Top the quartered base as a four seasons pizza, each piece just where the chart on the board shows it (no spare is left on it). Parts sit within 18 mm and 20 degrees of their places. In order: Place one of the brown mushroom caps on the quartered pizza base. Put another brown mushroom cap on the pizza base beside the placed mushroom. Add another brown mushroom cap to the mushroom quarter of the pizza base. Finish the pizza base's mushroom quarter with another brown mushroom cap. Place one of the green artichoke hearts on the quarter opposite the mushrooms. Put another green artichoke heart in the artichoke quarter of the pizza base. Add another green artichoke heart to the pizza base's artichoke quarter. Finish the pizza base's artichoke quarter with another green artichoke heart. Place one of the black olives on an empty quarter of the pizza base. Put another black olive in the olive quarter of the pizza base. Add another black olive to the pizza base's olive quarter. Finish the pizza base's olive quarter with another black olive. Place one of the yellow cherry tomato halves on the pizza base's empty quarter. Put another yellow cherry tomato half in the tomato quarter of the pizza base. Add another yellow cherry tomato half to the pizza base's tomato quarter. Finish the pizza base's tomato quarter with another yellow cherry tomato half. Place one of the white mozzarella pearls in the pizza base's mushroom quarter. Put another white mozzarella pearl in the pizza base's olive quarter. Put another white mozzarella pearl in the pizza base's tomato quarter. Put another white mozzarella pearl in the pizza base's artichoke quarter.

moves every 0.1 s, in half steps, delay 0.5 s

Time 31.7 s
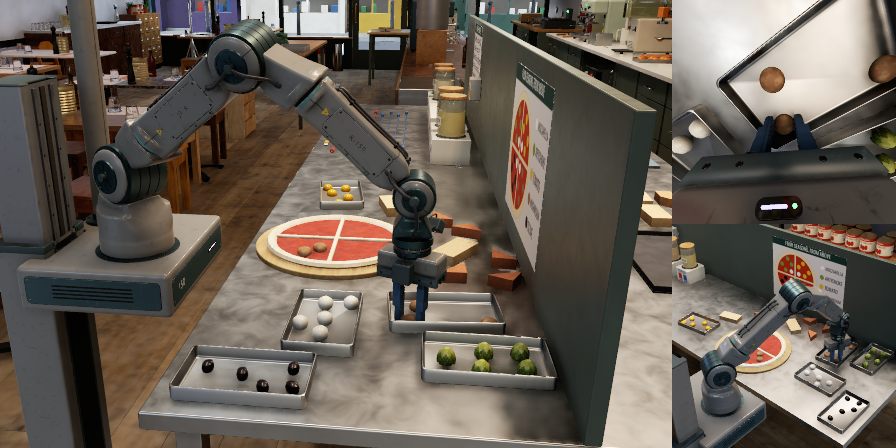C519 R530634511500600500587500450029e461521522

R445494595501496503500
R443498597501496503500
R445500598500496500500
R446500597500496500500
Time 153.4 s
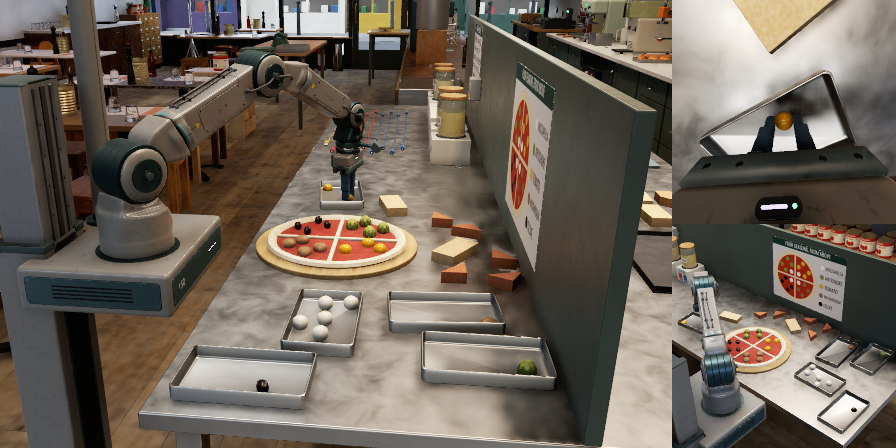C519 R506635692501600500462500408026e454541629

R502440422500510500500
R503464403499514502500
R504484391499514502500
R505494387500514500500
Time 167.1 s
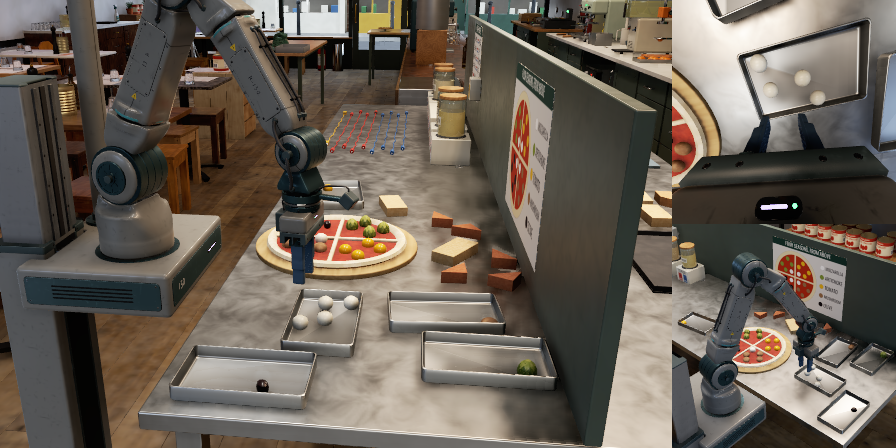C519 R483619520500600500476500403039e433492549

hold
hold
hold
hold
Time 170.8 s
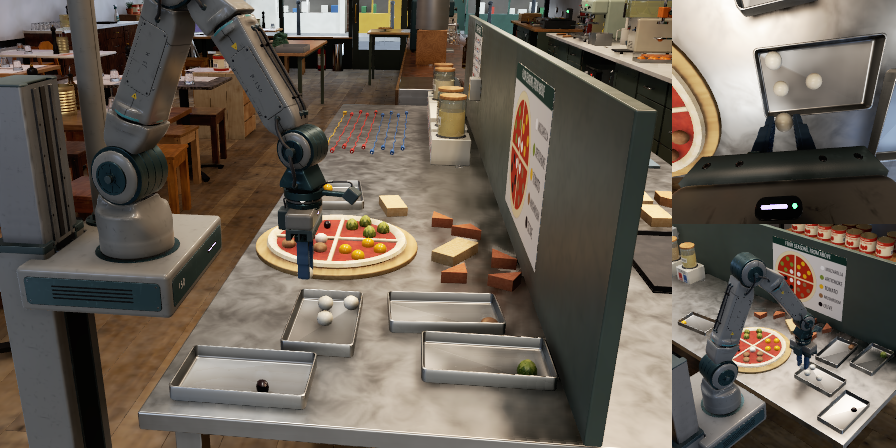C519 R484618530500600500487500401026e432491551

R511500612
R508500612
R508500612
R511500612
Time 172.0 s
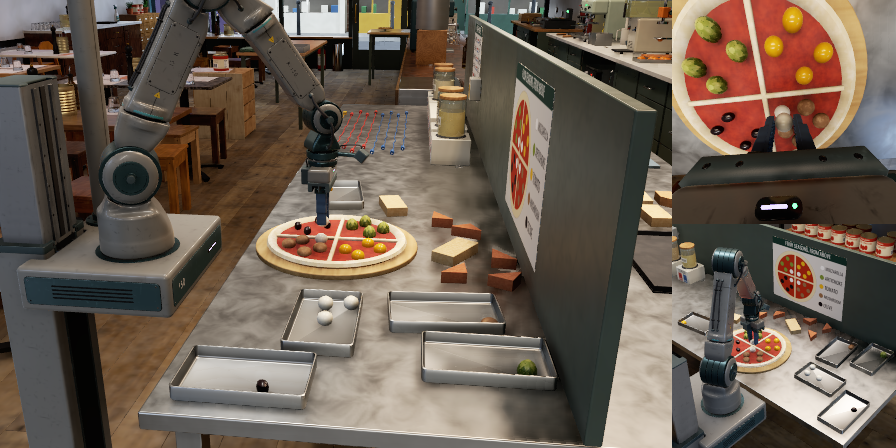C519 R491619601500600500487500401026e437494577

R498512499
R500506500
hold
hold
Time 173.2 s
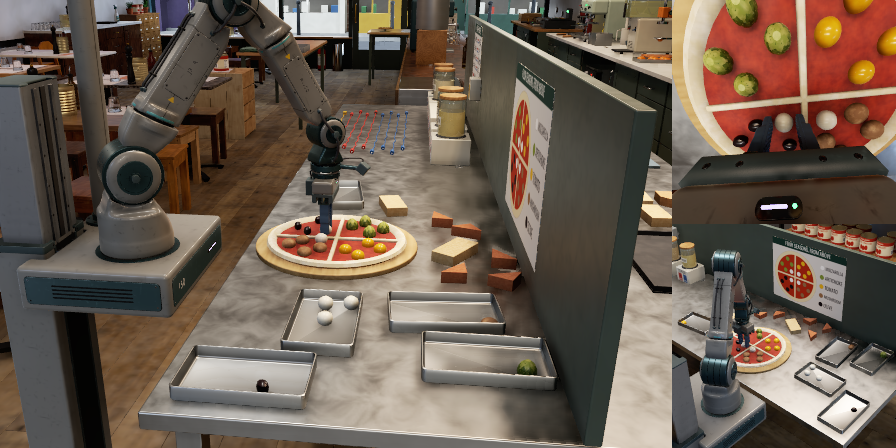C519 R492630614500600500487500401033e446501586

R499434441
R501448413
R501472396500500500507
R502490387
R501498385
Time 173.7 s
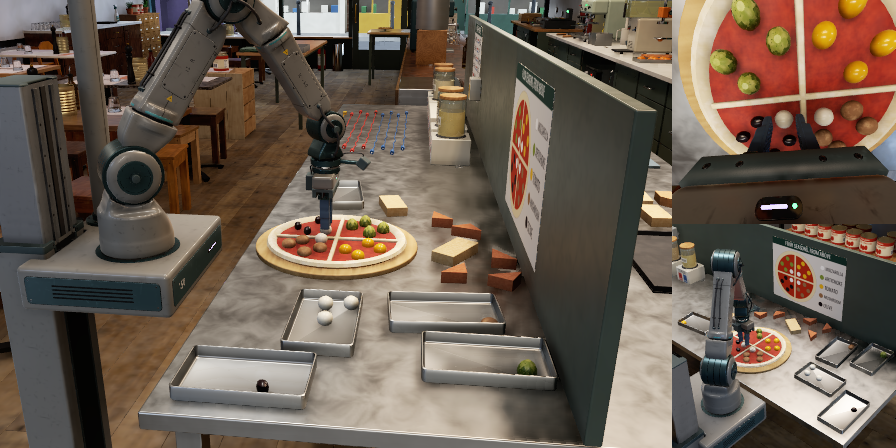C519 R492625614500600500487500401033e443498585

R501504385
R503508386
R503510386
R502510387
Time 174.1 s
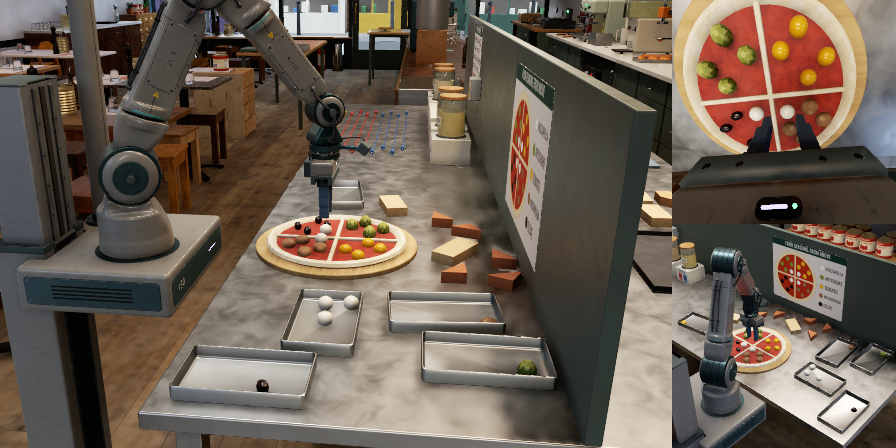C519 R492615597500600500487500401040e434492575

R502512387
R503512386
R503508386
R503504386
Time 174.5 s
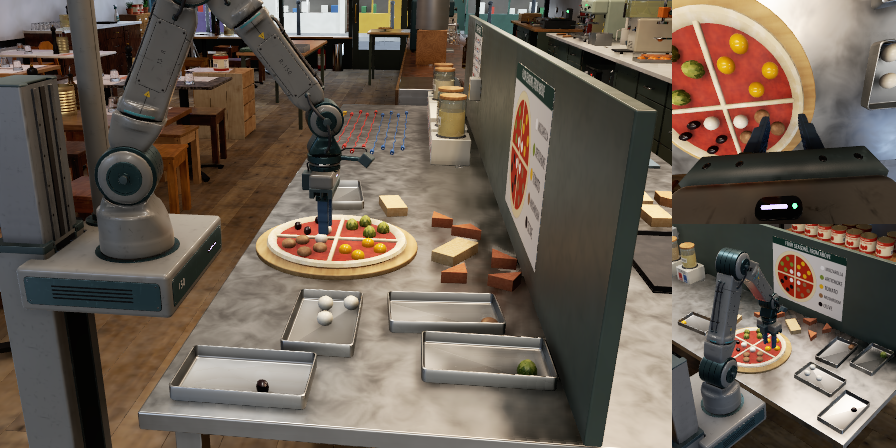C519 R492615573500600501487501401040e433491566

R500506386
R502510387
R502524395
R503538407
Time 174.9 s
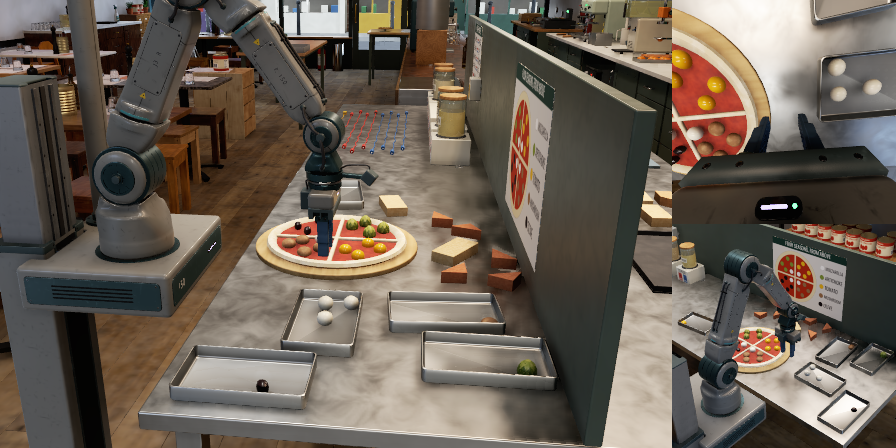C519 R493618549500600501487501401040e435492558

R502544441
R501540474
R499524497
hold
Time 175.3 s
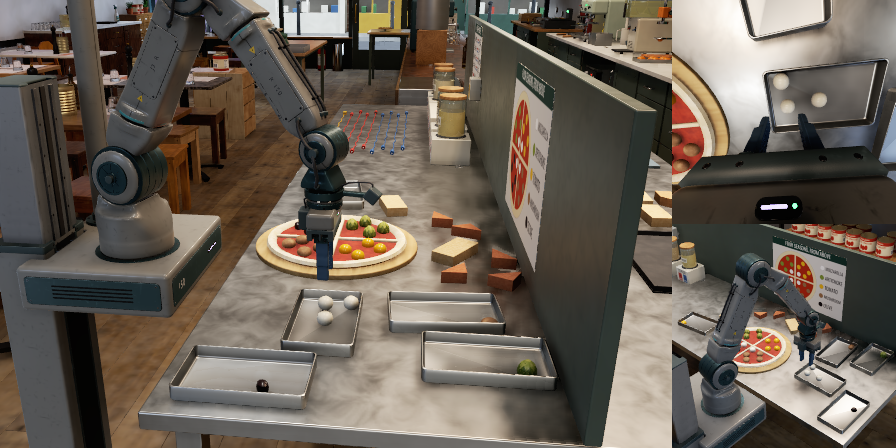C519 R493619525500600501487501401040e438495548

R500500500498500499500
hold
hold
hold
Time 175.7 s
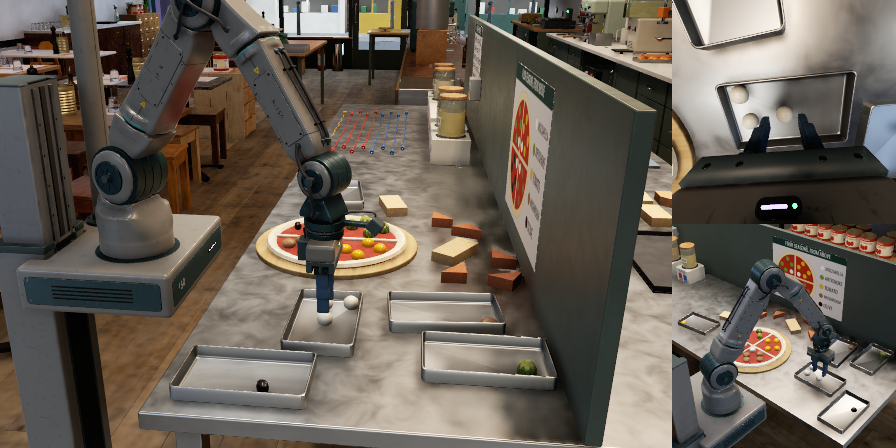C519 R493628511500600501487501401040e445500539

R500504500
R500508500
R500510500
R500508500
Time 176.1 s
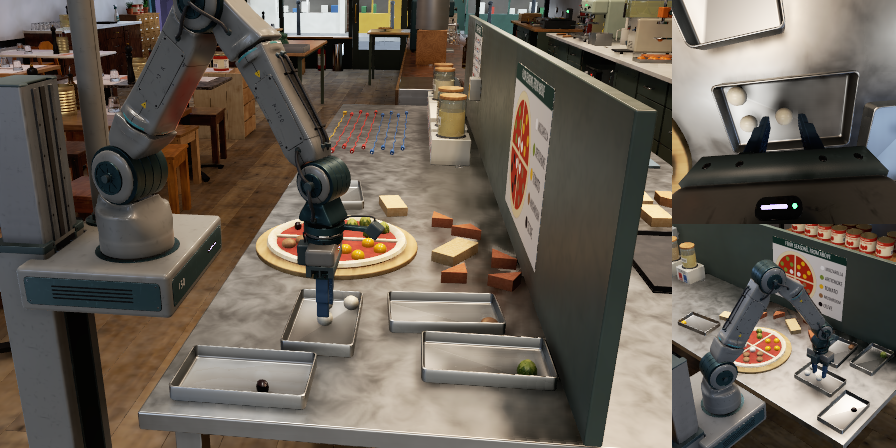C519 R493629511500600500487500401040e445501539

R500508500
R500508500
R500508500
R500508500
R500508500
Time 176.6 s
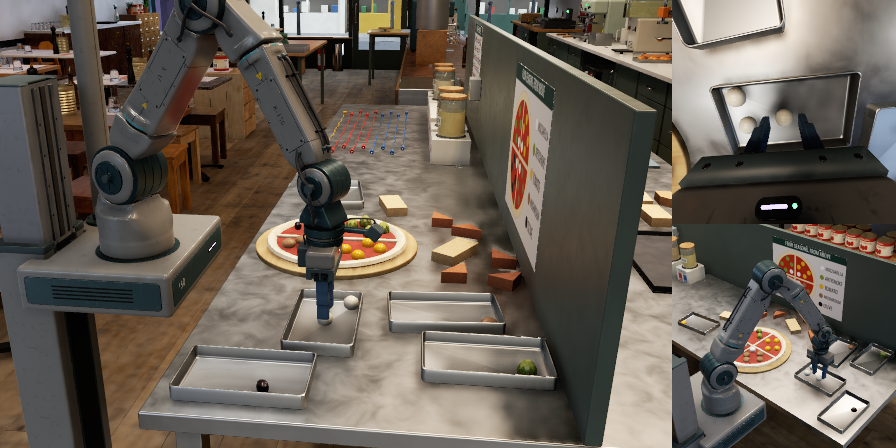C519 R493630511500600500487500401040e446501539

R500508500
hold
hold
R500500500500500500483
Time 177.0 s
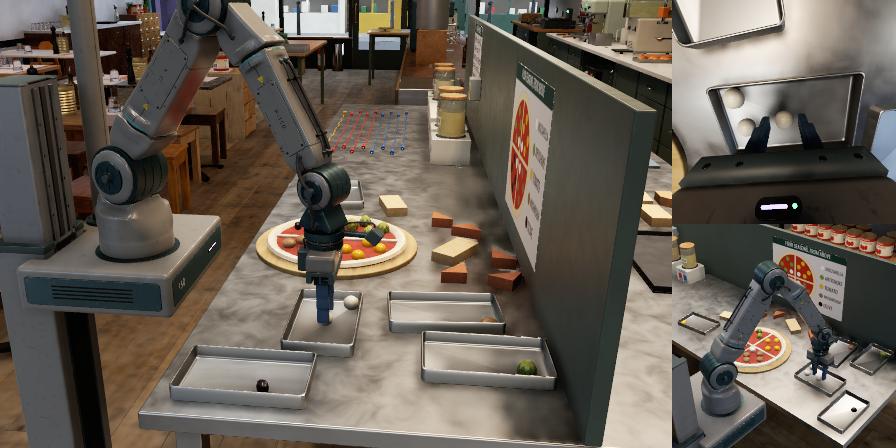C519 R493632511500600500487500401040e447502538

hold
hold
hold
hold
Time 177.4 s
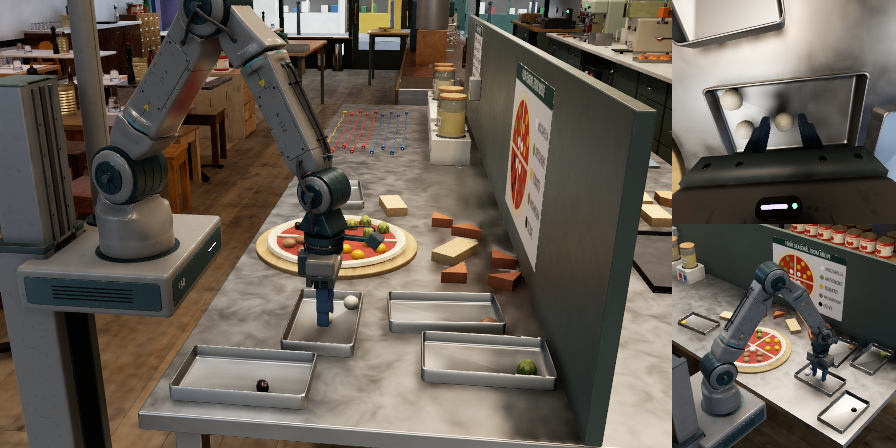C519 R493633511500600500487500401040e448503538

hold
R500482500
R501462503
R501442523500494500500
R503436548500486500500
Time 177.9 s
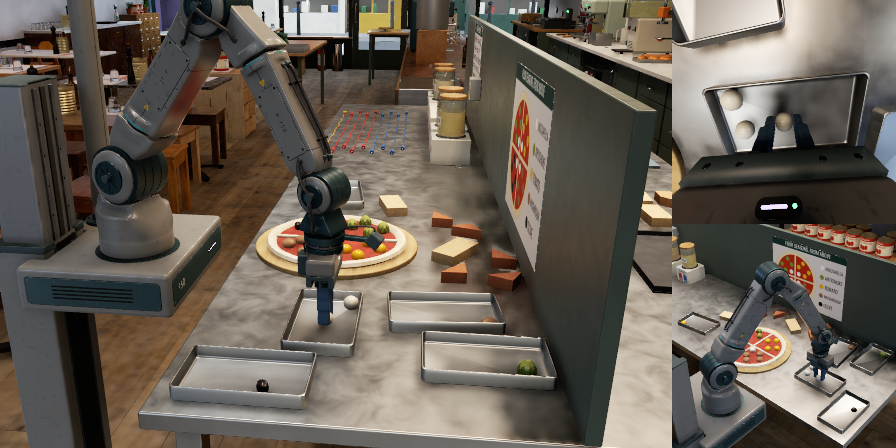C519 R493633511500600500487500401026e448503538

R509448576500480500500
R512468593500476500500
R514486604499474502500
R513496606499472502500
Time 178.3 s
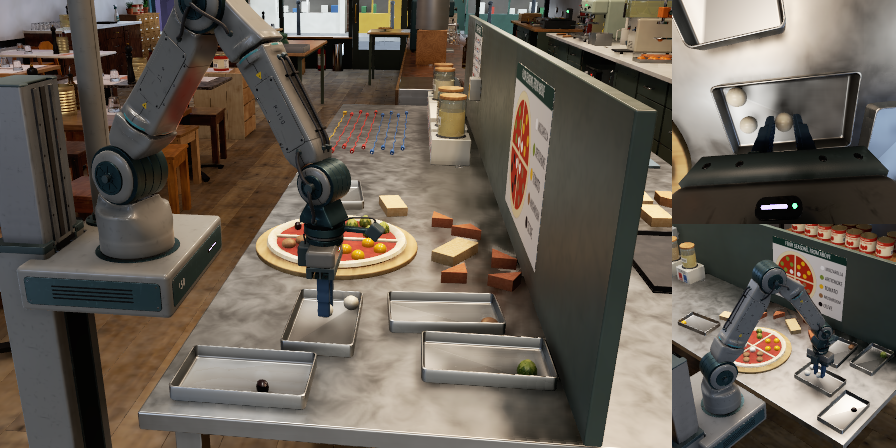C519 R493628512500600500487500401026e446501539

R513498606500472500500
R514500604502472501500
R514500604502472501500
R514500607500472500500
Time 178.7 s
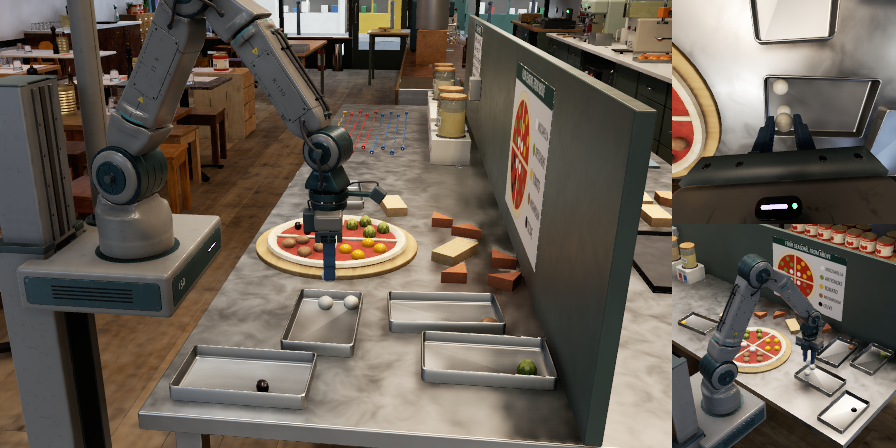C519 R495619528500600500503500400026e439495548

R513500606501472498500
R513500606501474498500
R514502604500474500500
R514504604500472500500
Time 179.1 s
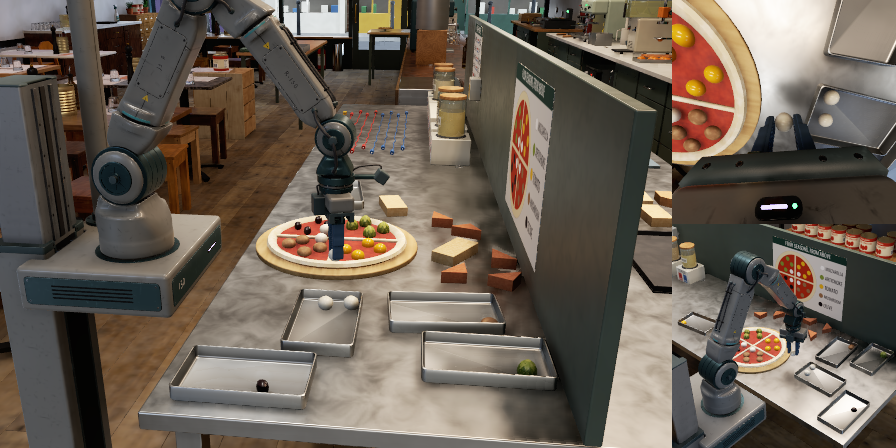C519 R498618548500600499521499402026e439494556

R514510604502472501500
R512518596502474501500
R509532569500482500500
R505542539500490500500
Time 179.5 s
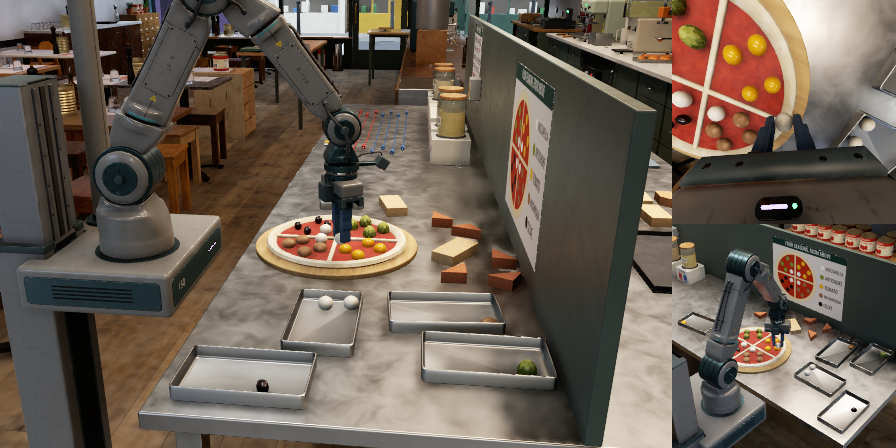C519 R501618573500600500542499409026e441494563

R501538516
R502528504
R500518500501500498500
R500512500
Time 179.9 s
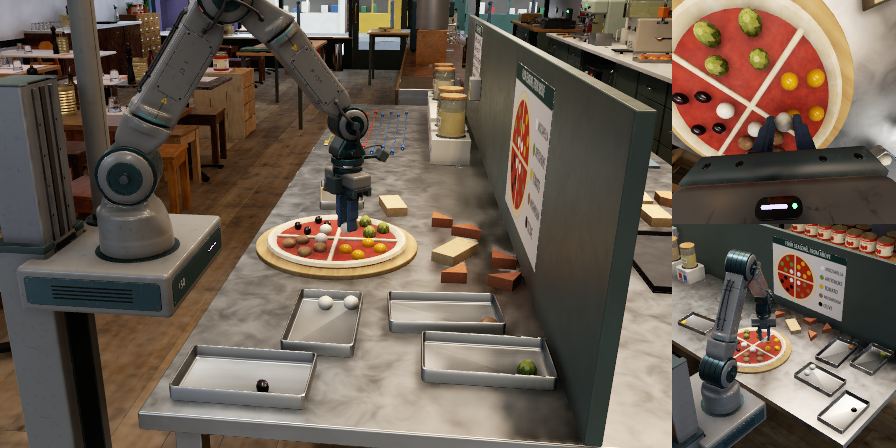C519 R504621594500600500559500419026e446498570

R501506498
hold
hold
hold
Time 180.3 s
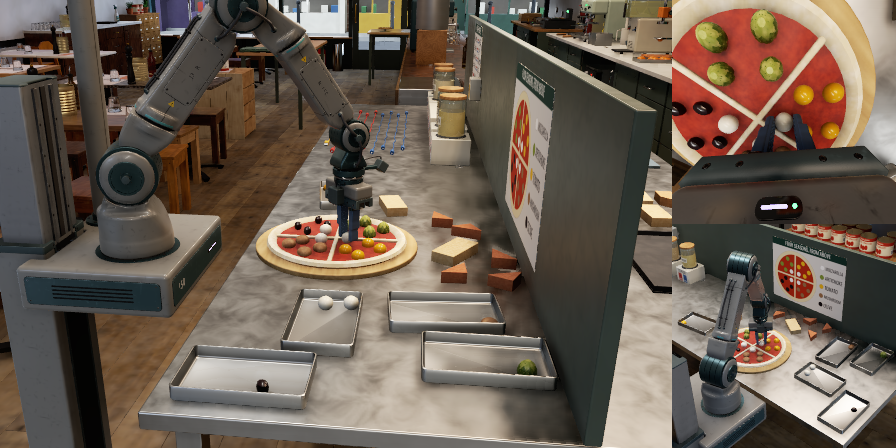C519 R504629597500600500561500421026e452502574

R500502500500500500507
hold
hold
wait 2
R500486500
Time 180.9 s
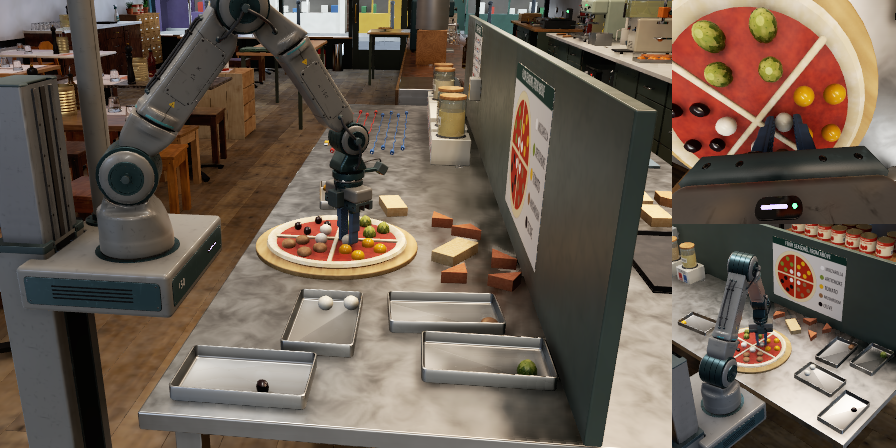C519 R504630597500600500561500421026e453503574

R498468499
R496448485
R493436461
R490440433
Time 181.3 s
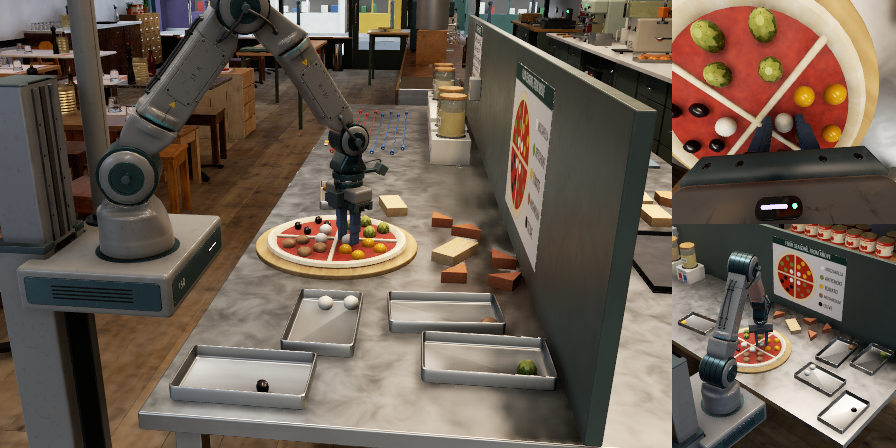C519 R504630597500600500561500421033e453503574

R486460411500500500507
R484482399
R483494394
R483506394
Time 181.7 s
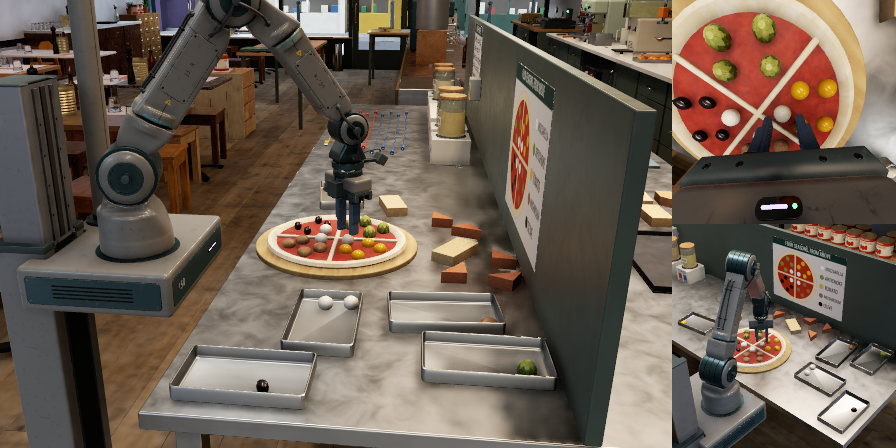C519 R504622595500600500561500421033e449500572

R483516394
R484520395
R484516395
R483510394
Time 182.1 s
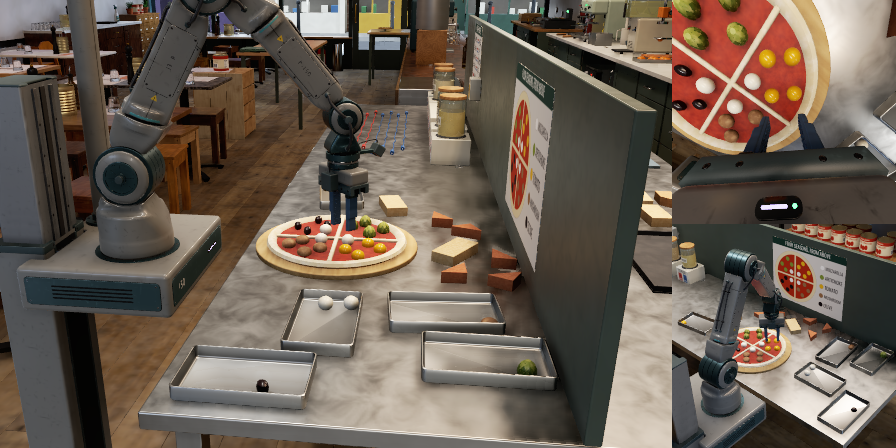C519 R502615579501600500561500421040e440494564

R483510394
R484520399
R486536411
R491542436
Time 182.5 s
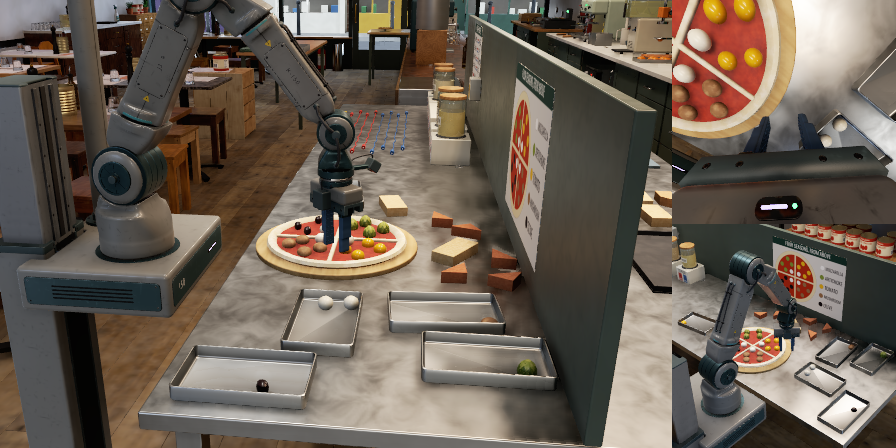C519 R498618554500600500561500421040e438493556

R495542468
R498528492
R500512500
hold
